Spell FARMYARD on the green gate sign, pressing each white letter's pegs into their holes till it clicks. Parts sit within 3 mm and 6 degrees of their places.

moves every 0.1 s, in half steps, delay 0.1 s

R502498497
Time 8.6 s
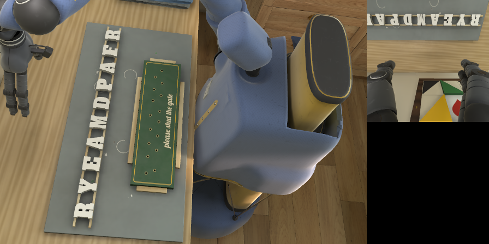C561 R428739403501600500491500400152t500408677i515590678m485590678e516656479

B496502501
B486507503
B473513505
R509494494 B462518507
B453522509
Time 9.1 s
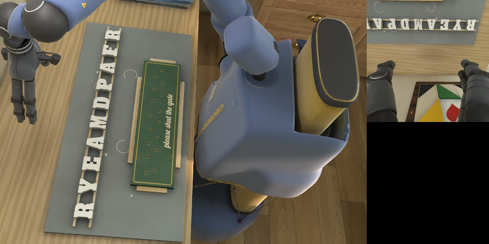C561 R439739395501600499492500400152t500408677i515590678m485590678e526655472

B448525510
B448525511
B451524510
B458521508
B468516506
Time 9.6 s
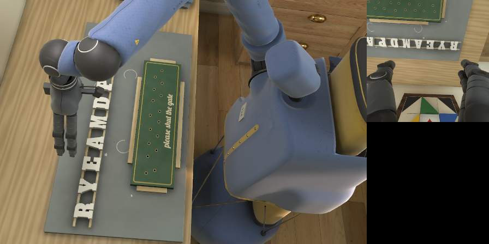C561 R467739372500600500496500400152t500408677i515590678m485590678e548656454

B480509504
hold
hold
hold
hold
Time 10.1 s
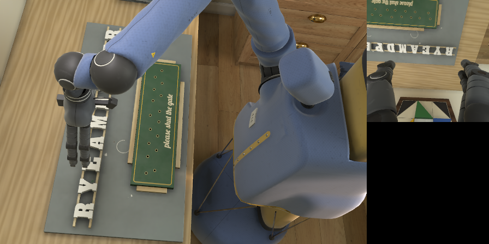C561 R469739371501600500496500400152t500408677i515590678m485590678e553656450

hold
hold
hold
R501502506500494500500t500502500i500498500m500498500
R503504514500486500500t500511500i500489500m500489500
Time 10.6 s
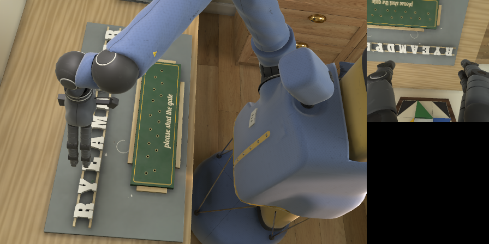C561 R470739371501600500498500400152t500409677i515590678m485590678e553656451

R505508529500478500500t500512500i500488500m500488500
R505514544500472500500t500510499i500489499m500489499
R504520563500470500500t500508499i500490499m500490499
R504526577500470500500t500506500i500489500m500489500
R504530589500470500500t500506500i500488500m500488500
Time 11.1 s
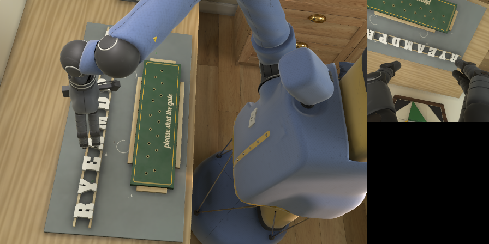C561 R471744385501600500523499403123t500425677i515571678m485571678e554654465

R505532594500468500500t500506500i500488500m500488500e494510592
R505532597500470500500t500507500i500488500m500488500
R504534599500470500500t500508500i500488500m500488500e494518592
R505532597500470500500t500509500i500488500m500488500e492524591
R504532596500470500500t500509500i500495500m500495500
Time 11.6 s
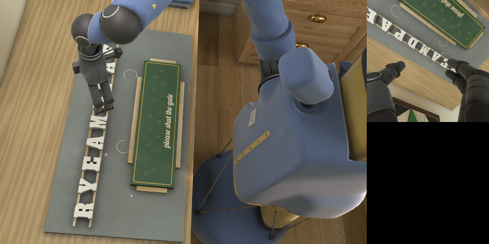C561 R472754412501600498550498414094t500436677i515552678m485552678e554658492

R504534599503470499500t500509500i500495500m500495500e502522580
R505532597503470499500t500510500i500497500m500497500e496528582
R504534599503470499500t500510500e506524578
R504534599503470499500t500502500i500495500m500495500e518516567
R505532597500470500500t500511499i500489499m500489499
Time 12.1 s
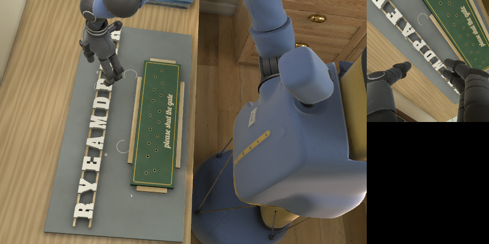C561 R473765442501600499575498434074t500449677i515546678m485546678e557664514

R505532597500470500500t500504500i500498500m500498500e507536577
R504534599503470499500t500501500i500503500m500503500e506538574
R502538598503470499500e512528561
R504540592503470499500t500498500e520522554
R506546588503468499500e514530555
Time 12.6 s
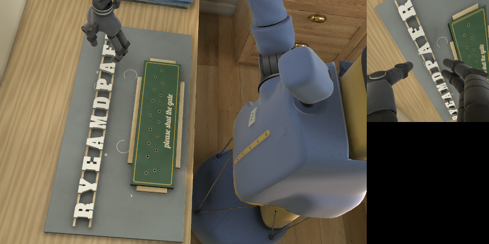C561 R474777469502600499591497459072t500452677i515546678m485546678e562672533

R505556580503470499500e496552567
R502564569502470501500e489556564
R502566552500470500500e490542544
R502560533503470499500
R503552517503474499500
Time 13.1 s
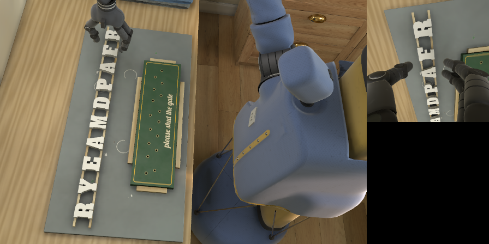C561 R475793484503600499599497484072t500452677i515546678m485546678e561683546

R502540504502480501500e481534521
R502524501500488500500e482536524
R502514501500494500500e485530519
Re492518512
hold
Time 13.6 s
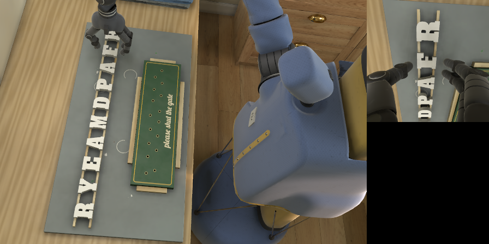C561 R475800485503600500600497495072t500452677i515546678m485546678e558689550

hold
hold
R501498498500498500500
hold
hold
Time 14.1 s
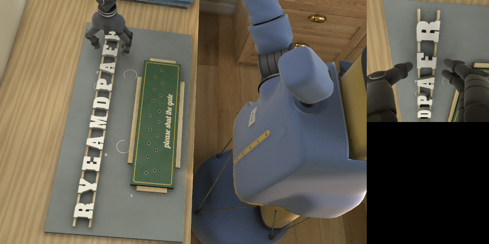C561 R475800485503600500600497495072t500452677i515546678m485546678e558689550

hold
hold
R503496495
R503494495
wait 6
R503514499t500505500i500495500m500495500
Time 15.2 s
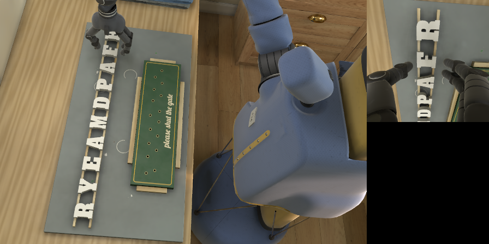C561 R475799484503600500600497495072t500452677i515546678m485546678e558689550

R504530501500502500500
R503536502t500505500i500495500m500495500
R504530501t500505500i500495500m500495500
R503520499t500505500i500495500m500495500
R503508499t500505500i500495500m500495500
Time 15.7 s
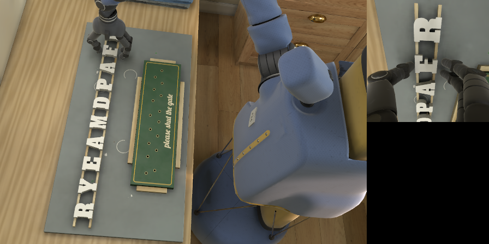C561 R476808485503600500600497495058t500458677i515539678m485539678e555693552

Rt500499500i500495500m500495500
R504500498t500499500i500495500m500495500
Ri500495500m500495500
R501498498i500495500m500495500
Ri500495500m500495500
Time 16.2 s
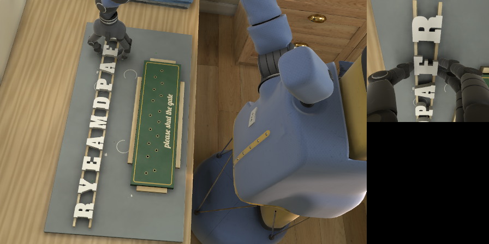C561 R476808485503600500600497495053t500457677i515532678m485532678e555694552

Ri500495500m500495500
R501496498t500502500i500499500m500499500
R501486498t500506499i500498499m500497499e504494498
R503474495t500511498i500495498m500495498e508488496
R510460478t500511498i500493498m500493498e507482490
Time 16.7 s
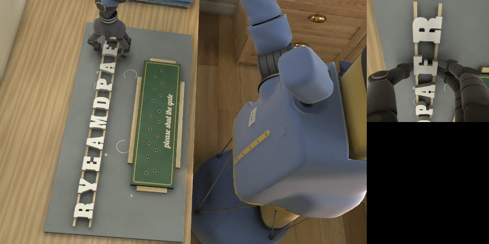C561 R476805484503600500600497494050t500459677i515531678m485531678e556692551

R516456458t500511498i500492498m500492498e504480483
R524464434e495480475
R533474414e485480468
R538486403e478482464
R539494398e473488461
